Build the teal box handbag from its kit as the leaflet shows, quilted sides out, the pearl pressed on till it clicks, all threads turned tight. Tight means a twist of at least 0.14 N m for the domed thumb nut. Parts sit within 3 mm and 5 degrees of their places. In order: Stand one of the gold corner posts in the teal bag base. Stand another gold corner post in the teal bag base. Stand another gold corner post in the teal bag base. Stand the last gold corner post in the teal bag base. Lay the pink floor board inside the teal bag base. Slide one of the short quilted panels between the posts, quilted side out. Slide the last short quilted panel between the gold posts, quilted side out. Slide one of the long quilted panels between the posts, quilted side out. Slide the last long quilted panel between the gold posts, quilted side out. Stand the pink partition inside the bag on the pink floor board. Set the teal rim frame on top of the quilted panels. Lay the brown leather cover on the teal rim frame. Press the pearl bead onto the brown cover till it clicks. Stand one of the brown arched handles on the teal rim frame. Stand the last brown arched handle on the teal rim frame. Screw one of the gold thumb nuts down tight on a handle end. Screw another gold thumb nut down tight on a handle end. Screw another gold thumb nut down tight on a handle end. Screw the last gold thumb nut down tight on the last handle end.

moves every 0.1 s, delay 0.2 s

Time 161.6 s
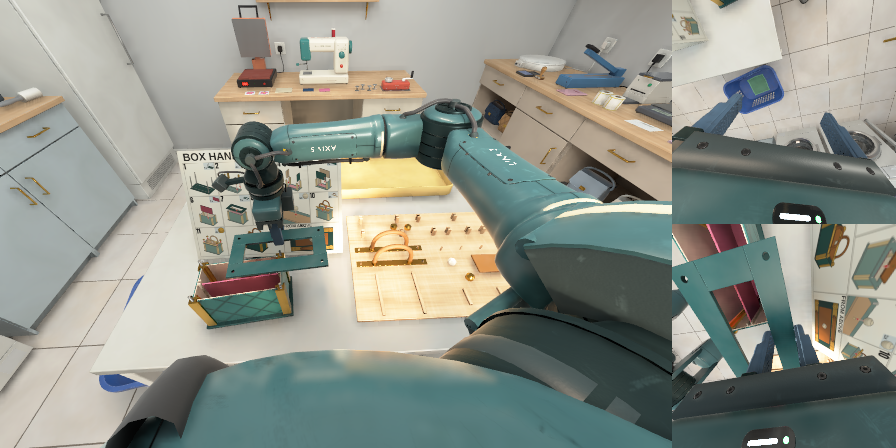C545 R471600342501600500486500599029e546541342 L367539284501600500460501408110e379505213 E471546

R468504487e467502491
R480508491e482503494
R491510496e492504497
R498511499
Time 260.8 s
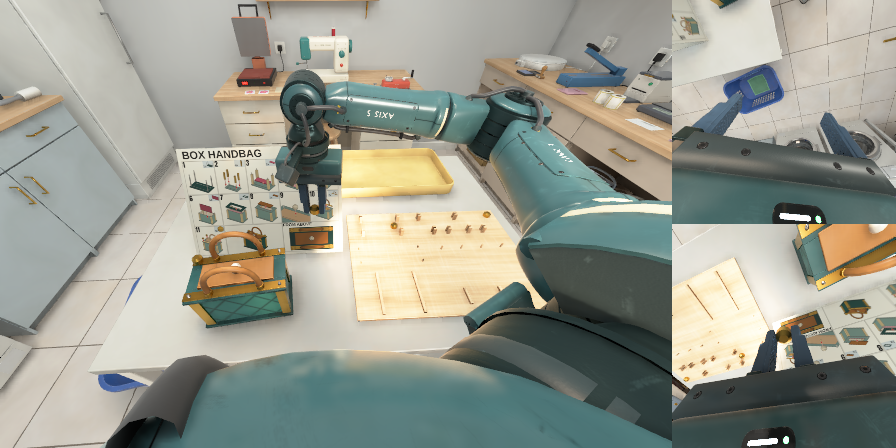C545 R483590343500600500400500501021e557545341 L361545283501600500461501408110e374512212 E471546

R447499470500468500500
R447500469500468500500
R447500469500468501500
R448501469500469501500
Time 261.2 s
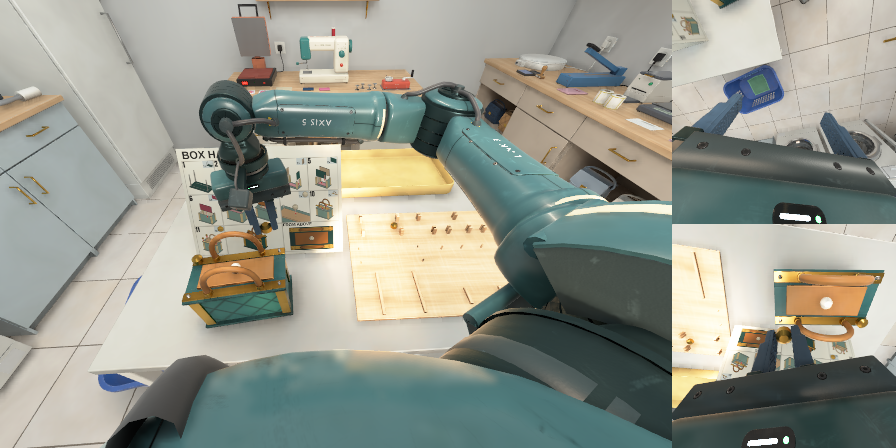C545 R460590330500600500411500455021e534544342 L361545283501600500461501408110e374512212 E471546

R449503471500470501500
R452508473500471500500
R461520478501476500500
R472531483501483501500
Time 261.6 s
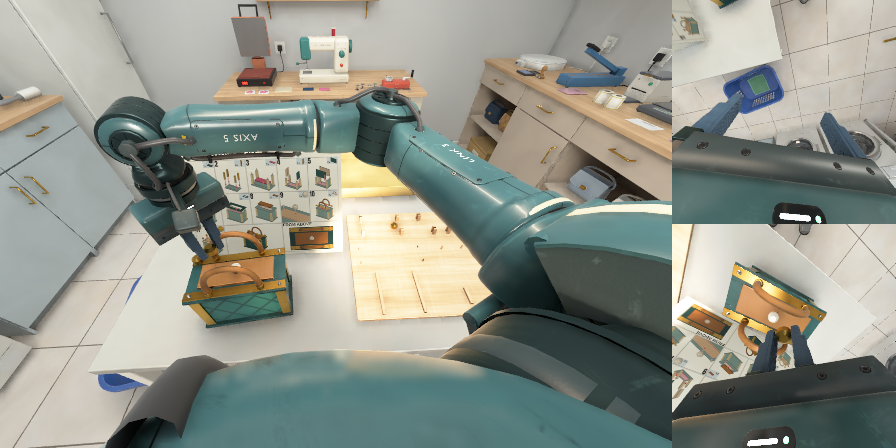C545 R438591317500600500440500420021e511543335 L361545283501600500461501408110e374512212 E471546

R484537491500490501500
R493537496500495501500
R498526499
R500514500
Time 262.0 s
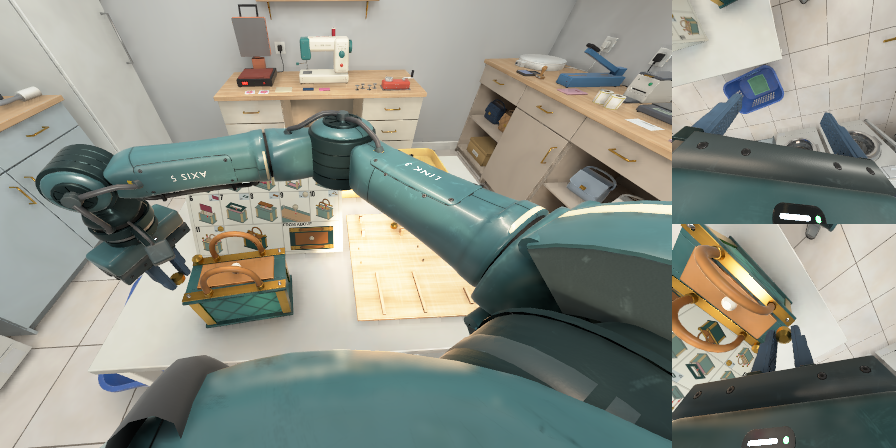C545 R425602309500600500464500407021e498548327 L361545283501600500461501408110e374512212 E471546

R500505501
hold
hold
hold
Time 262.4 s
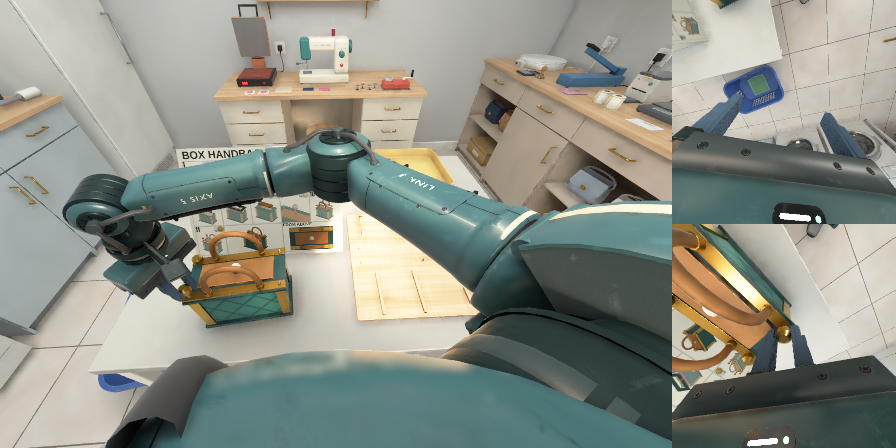C545 R425609309499600501466500406021e498552326 L361545283501600500461501408110e374512212 E471546

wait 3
R500501500
hold
R500502499499500499500
R499504498
R499505498
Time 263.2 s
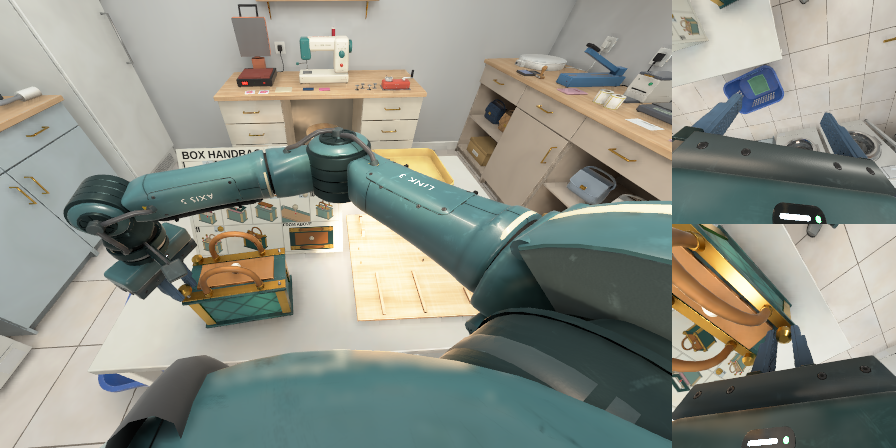C545 R425610309500600500466500406021e498552326 L361545283501600500461501408110e374512212 E471546

R499506500
R500505500
R500505500
R500504500
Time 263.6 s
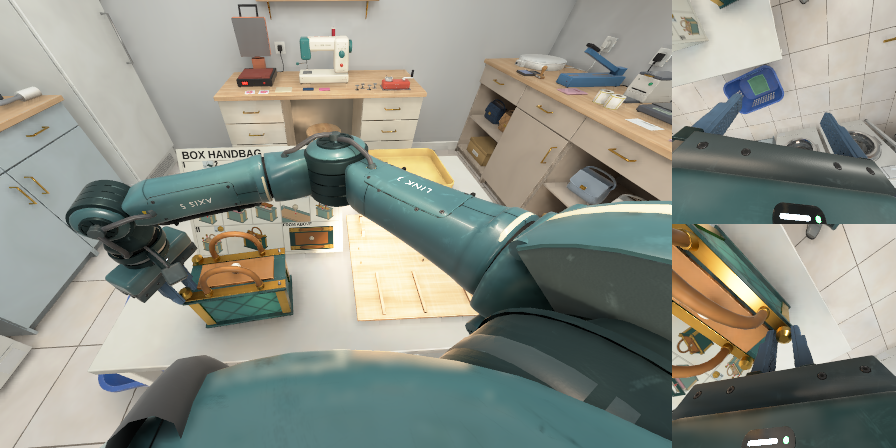C545 R424612308500600500466500406021e497553326 L361545283501600500461501408110e374512212 E471546

R500503500
hold
hold
R500502500500512500500
R500502500500526500500
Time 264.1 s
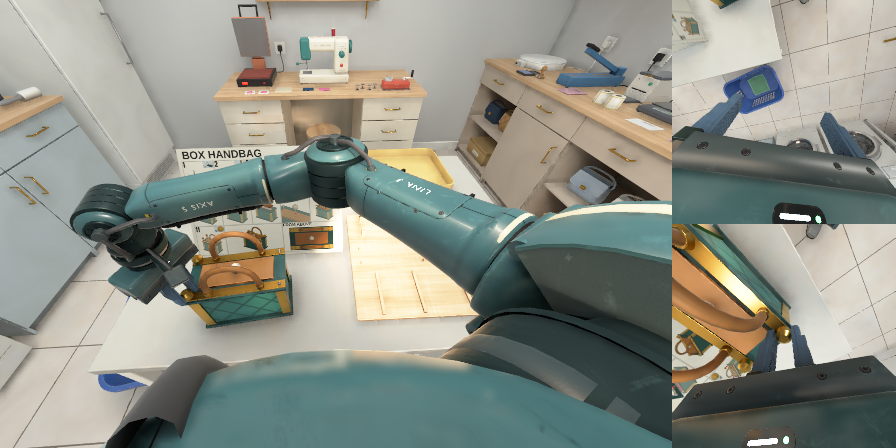C545 R424613308500600500466500406021e497554325 L361545283501600501461501408110e374512212 E471546

R500502500500542500500
R500502500500554500500
R500502500500559500500
R500502500500560500500
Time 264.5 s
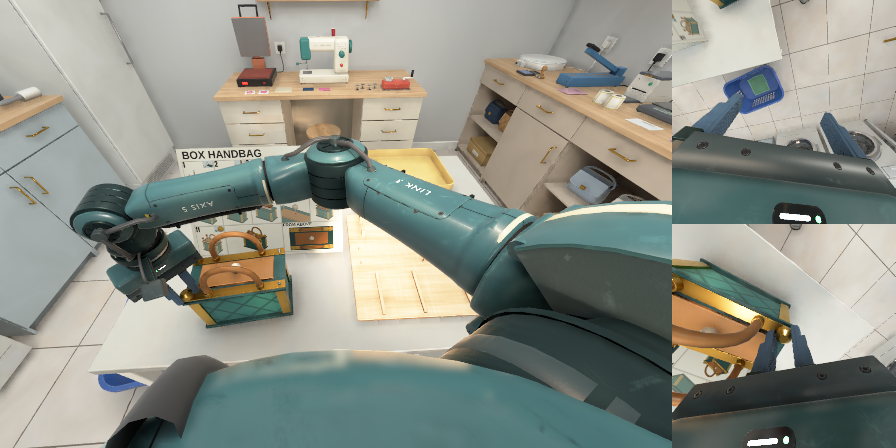C545 R424613308500600500428500430021e497554325 L361545283501600500461501408110e374512212 E471546

R500502500501561500500
R500502500501561500500
R500502500500561500500
R500502500500561500500
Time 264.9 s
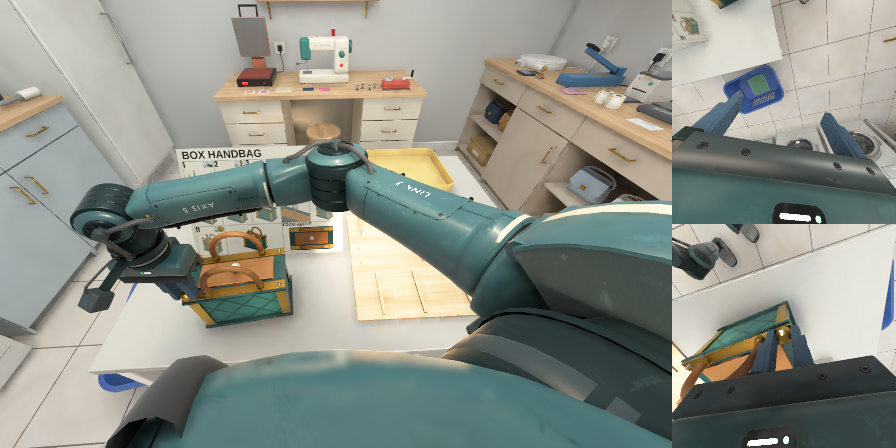C545 R424613308500600500400500510021e497555325 L361545283501600501461501408110e374512212 E471546

R500502500500561499500e501508498
R500502500500560499500
R500502500501560500500
R500502500501561500500
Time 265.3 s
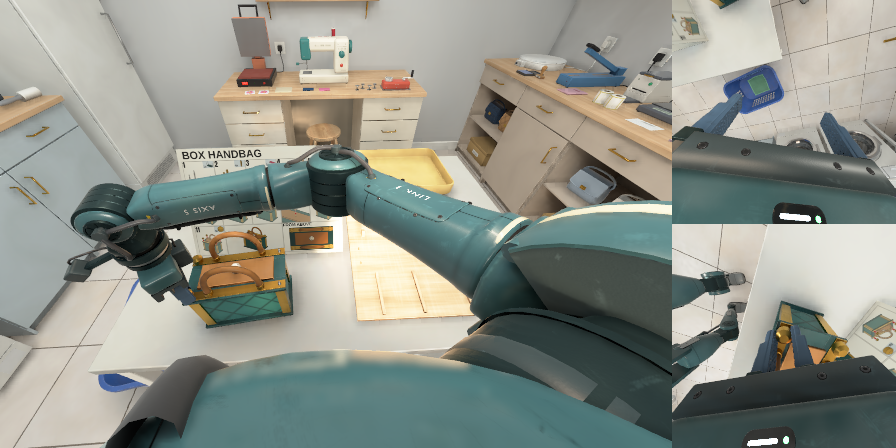C545 R424613308501600499444501583021e497557325 L361545283501600501461501408110e374512212 E471546

R500502500500561500500
R500502499500561500500
R500502499500561499500e501510497
R500502499500560499500
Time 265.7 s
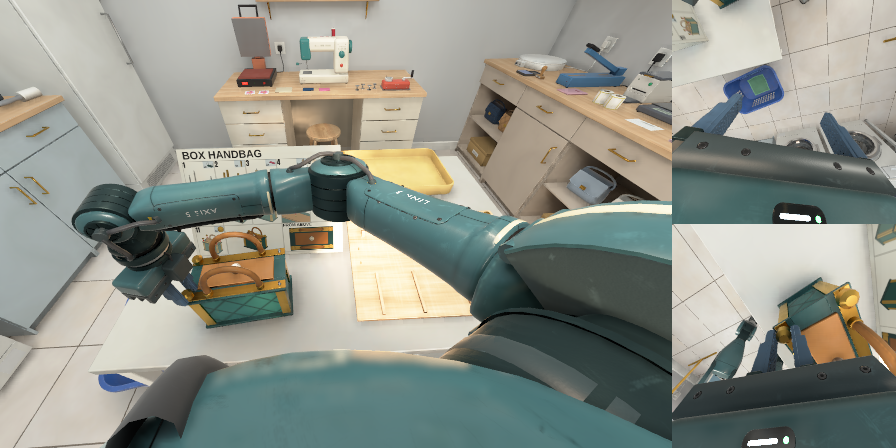C545 R431606309500600499529501596021e504553324 L367538284501600500460501408110e379505213 E471546

R500502499501560499500
R500502500501561500500
R500502499500561500500
R500502499500560500500
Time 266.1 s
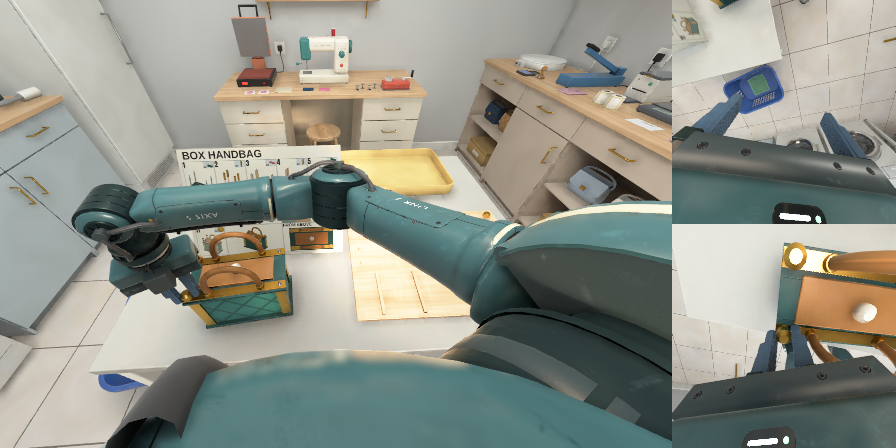C545 R431607309500600499592500540021e504556323 L367538284501600500460501408110e379505213 E471546

R500502499500560499500e499512494
R500502499500559499500
R500502499500549500500
R500502499500535500500
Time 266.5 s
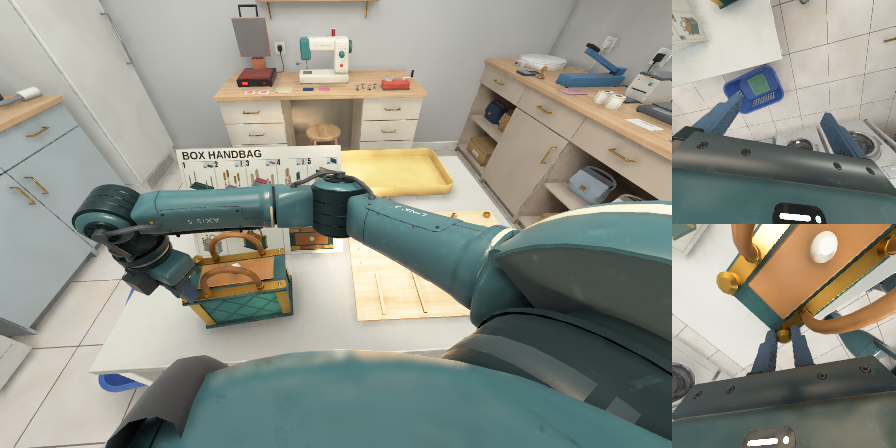C545 R431607309500600499589500455021e504560322 L367538284501600500460501408110e379505213 E471546

R500502499500519500500
R500502499500507500500
hold
hold
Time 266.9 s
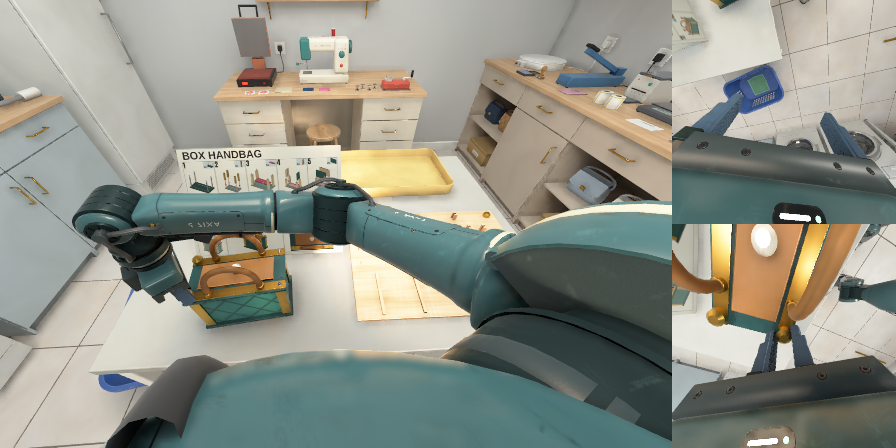C545 R431607309500600499562500422021e504563321 L367538284501600500460501408110e379505213 E471546

R500500500
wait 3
R500500500500500500510
R500500500500500500506
hold
hold
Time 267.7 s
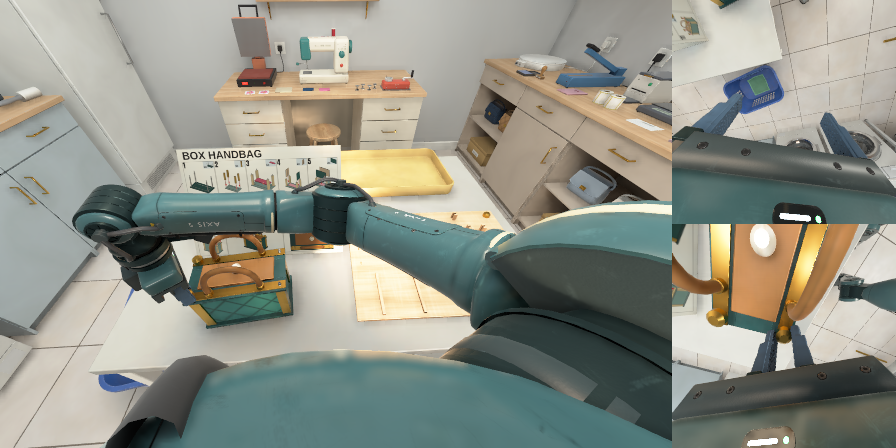C545 R431607309500600499562499422024e505563321 L367538284501600500460501408110e379505213 E471546

R500500500500496500500
R500501500500485500500
R500501500500470500500
R500500500500455500500
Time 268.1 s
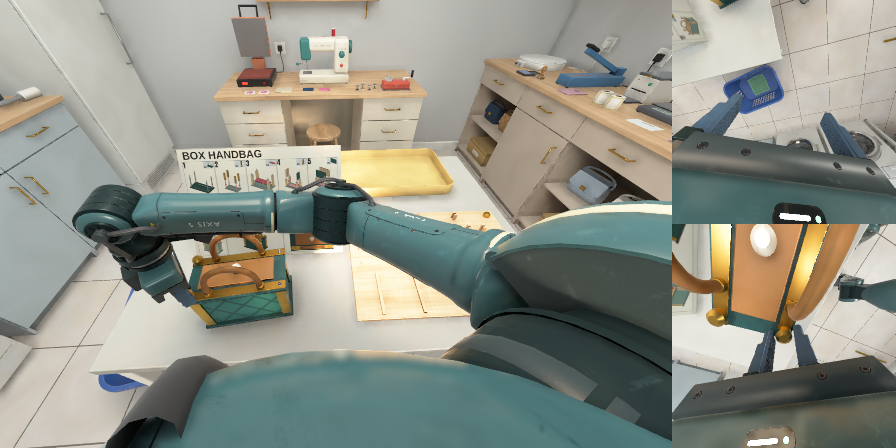C545 R431607309500600499564499423027e505563321 L367538284501600500460501408110e379505213 E471546

R500499500500445500500
R500500499499441500500
R500500500500440500500
R500500500500440500500
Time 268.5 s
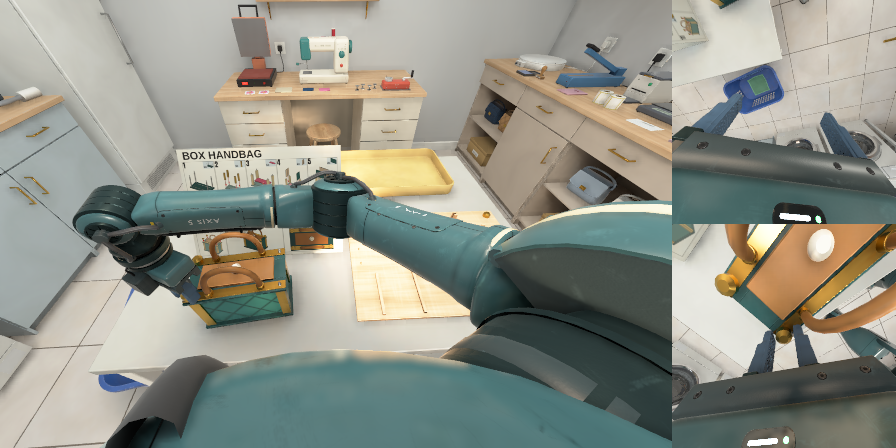C545 R431607309500600499596500472027e505560322 L367538284501600500460501408110e379505213 E471546

R500499500500440500500
R500500500499440500500
R500500500499440500500
R500500500499440500500e500496501
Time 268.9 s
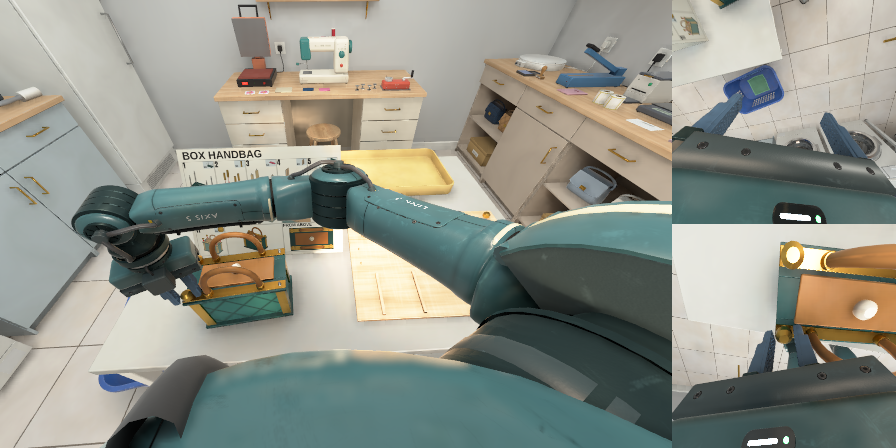C545 R431607309501600499583500556027e504556324 L367538284501600500460501408110e379505213 E471546

R500499500500439500500
R500500500500440500500
R500500500499440500500
R500500500499440500500
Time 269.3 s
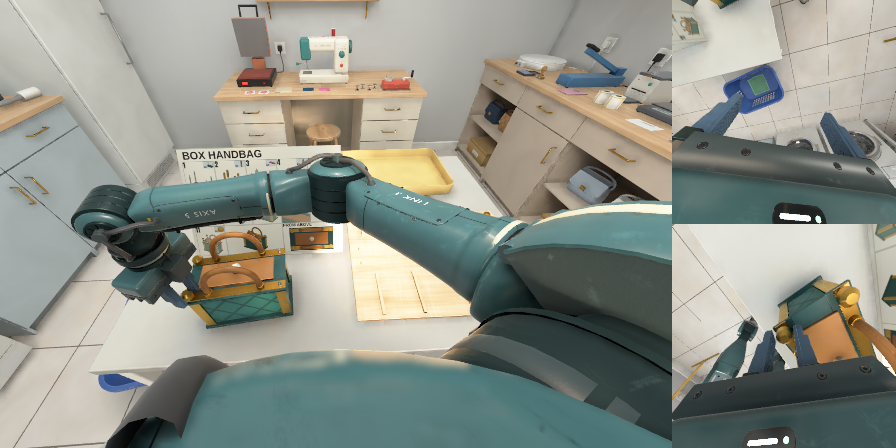C545 R431607309501600499510501600027e504553324 L367538284501600500460501408110e379505213 E471546

R500500501499440500500
R500500501499440501500
R500500500499440500500
R500500500500440500500
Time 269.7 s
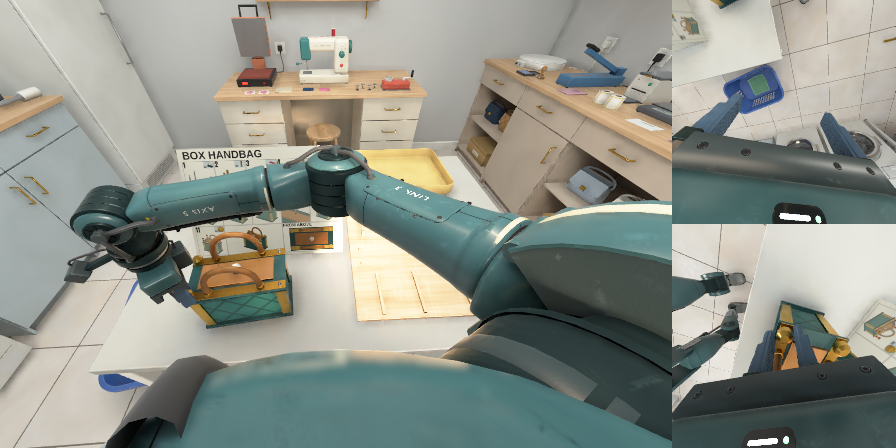C545 R431607309501600499430501571027e504550325 L367538284501600500460501408110e379505213 E471546

R499499500500440500500
R500499500499440500500
R500500500499440500500e502499501
R500500500499440500500
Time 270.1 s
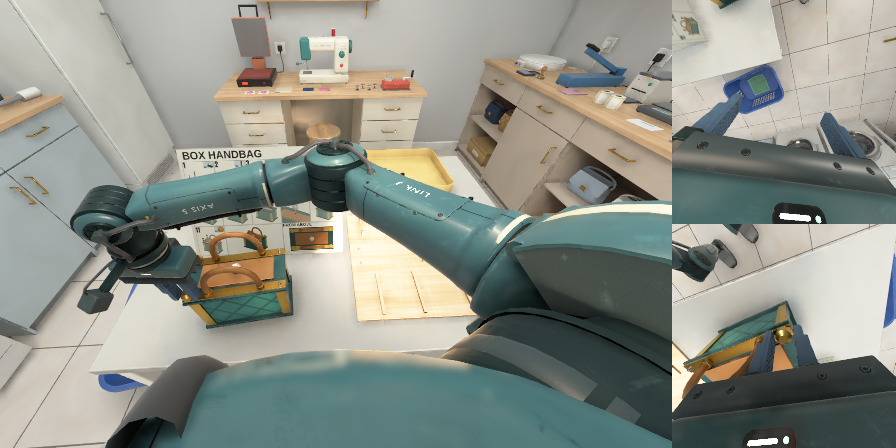C545 R431607309501600500400501491027e504548325 L367538284501600500460501408110e379505213 E471546

R500500500500444500500
R500500500500455500500
R500500500500470500473
R500500500500486500500
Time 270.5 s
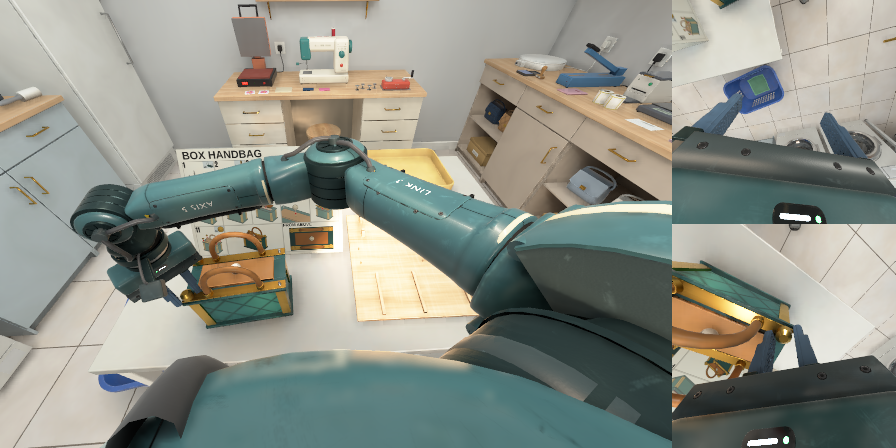C545 R431606309501600500441500419027e504547325 L367538284501600500460501408110e379505213 E471546

R500500500500496500500
hold
R500500500500504500500
R500500500500516500500
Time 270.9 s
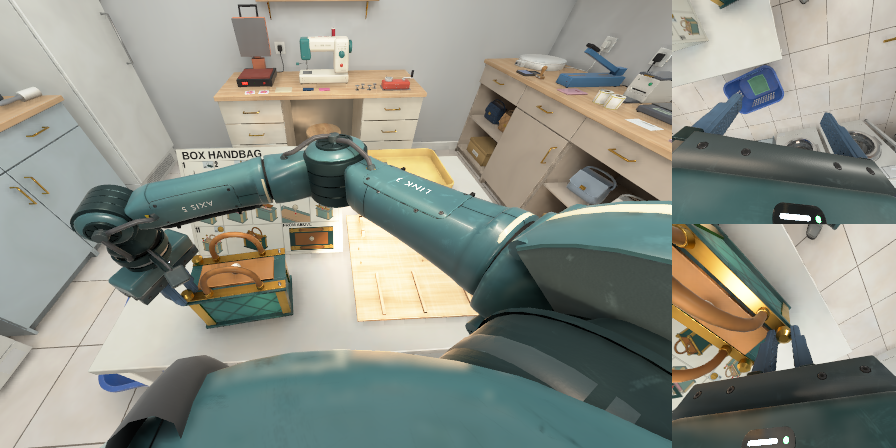C545 R431606309500600500466500406020e504546325 L367538284501600500460501408110e379505213 E471546

R500500500500531500500
R500500500500546500500
R500500500500556500500
R500500500501560500500
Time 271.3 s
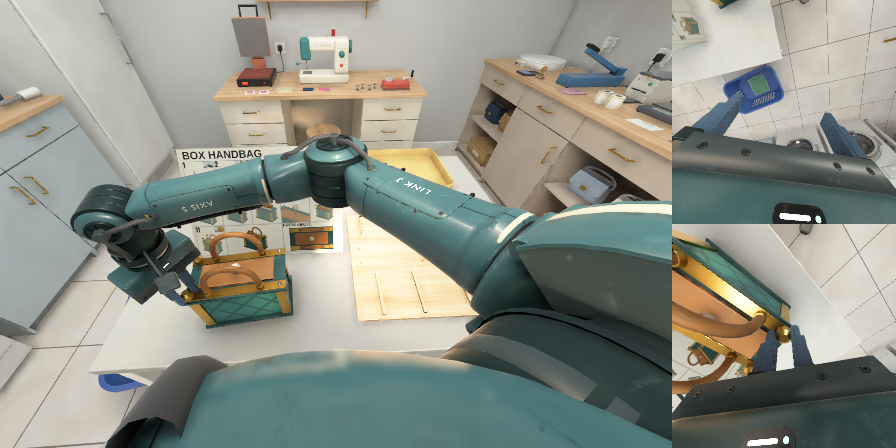C545 R431606309501600500445500416019e504547325 L367538284501600500460501408110e379505213 E471546

R500500500501561500500e501507499
R500500500501561500500
R500500500500561500500
R500500499501561500500
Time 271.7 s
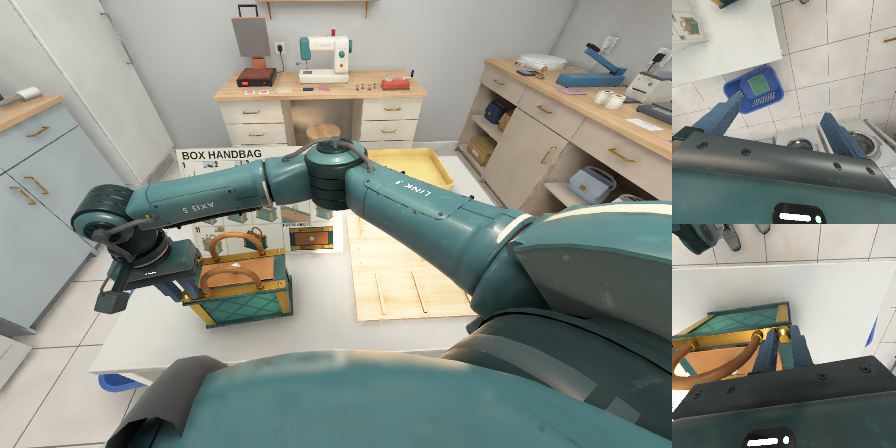C545 R431607309501600499401500486019e504548325 L367538284501600500460501408110e379505213 E471546

R500500499501561500500
R500500499500561500500
R500500499500561500500
R500500500500561500500
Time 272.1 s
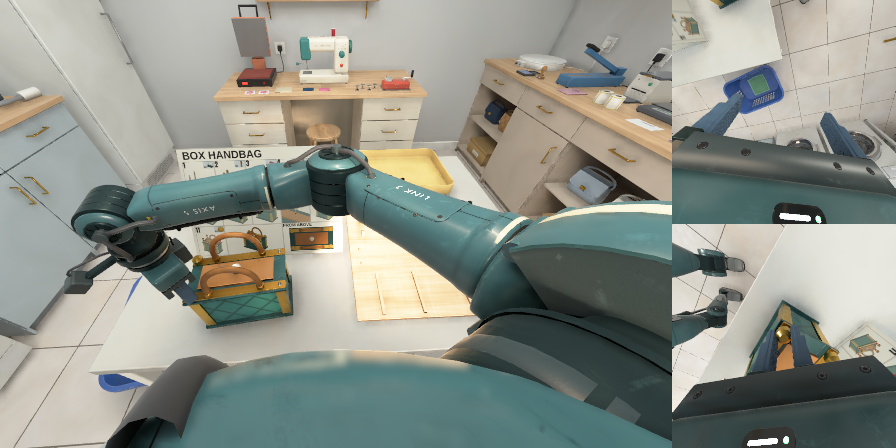C545 R431607309501600499427501568019e504550325 L367538284501600500460501408110e379505213 E471546

R500500500500561500500
R500500500501561500500e499510497
R500500500501561499500
R500500500500561499500
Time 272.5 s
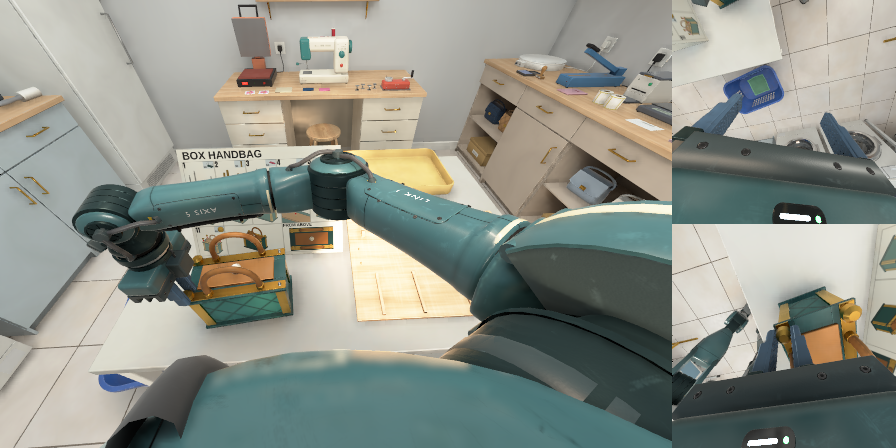C545 R431607309500600499507501600019e504552325 L367538284501600500460501408110e379505213 E471546

R500500500500561500500
R500500500501561500500
R500500500501561500500
R500500500501561499500
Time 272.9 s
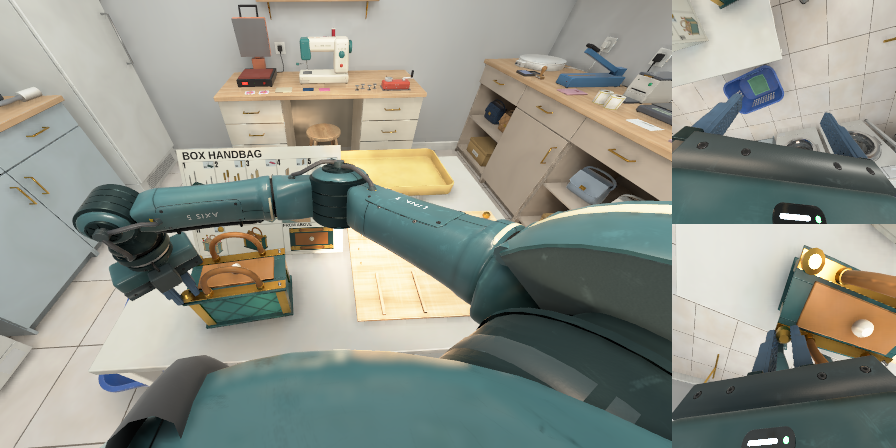C545 R431607309500600498582501558019e505556324 L367539284501600500460501408110e379505213 E471546

R500500500501561499500
R500500500500561500500
R500500500500556500500
R500500500500545500500
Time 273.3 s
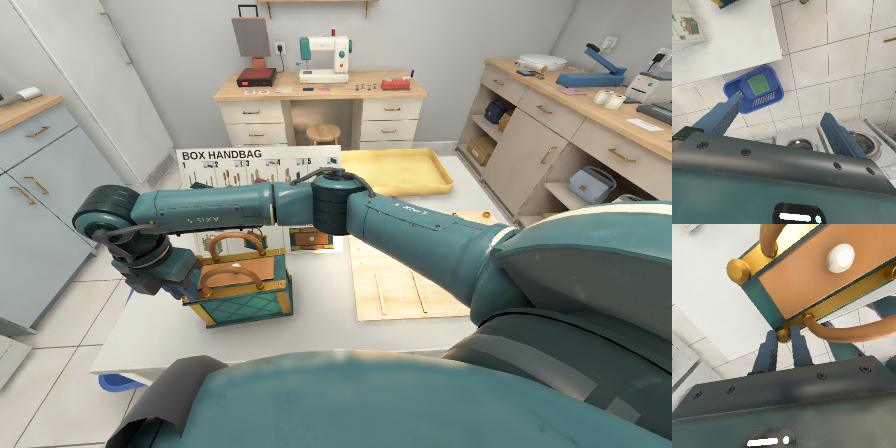C545 R431607309500600499596500473019e505559322 L367538284501600500460501408110e379505213 E471546

R500500500500531500500
R500500500500515500500
hold
hold
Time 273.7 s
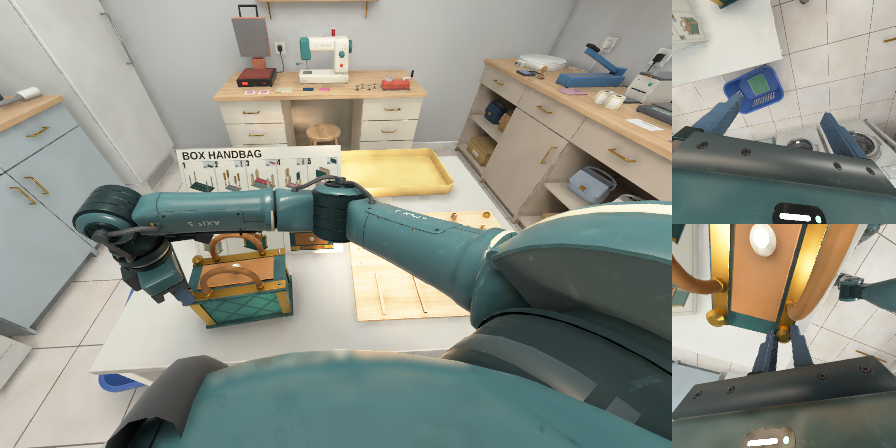C545 R431607309500600499559499419019e505562321 L367538284501600500460501408110e379505213 E471546

R500500499500500500510
R500500500500500500508
hold
hold
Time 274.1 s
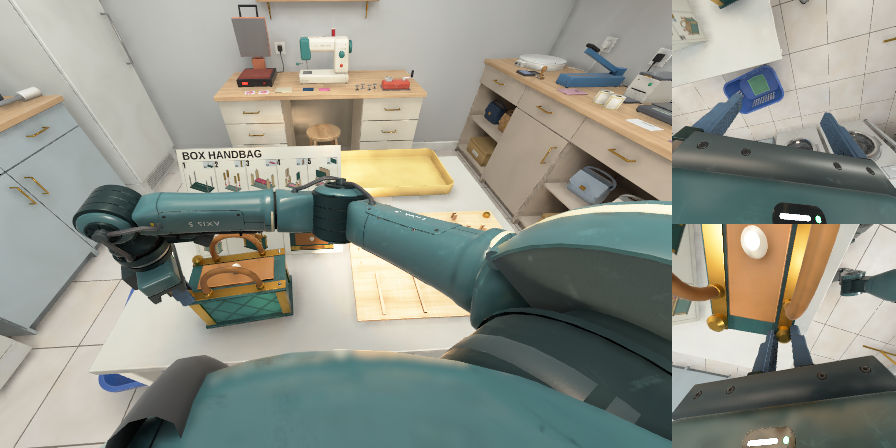C545 R431607309500600499556499417022e505562321 L367538284501600500460501408110e379505213 E471546

R500500500500499500500
R500500500500490500500
R500500500500478500500
R500500500500462500500
